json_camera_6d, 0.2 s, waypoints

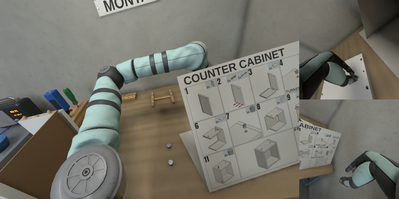R 309 -65 -20, 22 80 55, 70 -53 49, 9, tips 13 24 105, 13 55 106, 5 37 63. L 261 -22 481, 17 83 53, -91 34 -24, 0, tips 13 -30 105, 13 -47 106, 5 -37 61. Base. Head 56 26. Camera 387, -22 -80 -55
{"right": {"position": [0.309, -0.065, -0.020], "rotation": [-0.683, -0.275, 0.677, 0.696, -0.527, 0.488], "gripper": 0.009, "thumb": [0.013, 0.024, 0.105], "index": [0.013, 0.055, 0.106], "middle": [0.005, 0.037, 0.063]}, "left": {"position": [0.261, -0.022, 0.481], "rotation": [0.376, 0.446, -0.812, -0.911, 0.336, -0.237], "gripper": 0.000, "thumb": [0.013, -0.030, 0.105], "index": [0.013, -0.047, 0.106], "middle": [0.005, -0.037, 0.061]}, "base": [0.000, 0.000, 0.000], "head": [0.983, 0.451]}

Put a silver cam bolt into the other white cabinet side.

{"right": {"position": [0.309, -0.065, -0.019], "rotation": [-0.683, -0.275, 0.677, 0.696, -0.527, 0.488], "gripper": 0.009, "thumb": [0.013, 0.024, 0.105], "index": [0.013, 0.054, 0.106], "middle": [0.005, 0.037, 0.063]}, "left": {"position": [0.279, -0.009, 0.485], "rotation": [0.188, 0.511, -0.839, -0.961, 0.271, -0.050], "gripper": 0.000, "thumb": [0.013, -0.032, 0.104], "index": [0.014, -0.045, 0.105], "middle": [0.005, -0.037, 0.061]}, "base": [0.000, 0.000, 0.000], "head": [0.982, 0.451]}
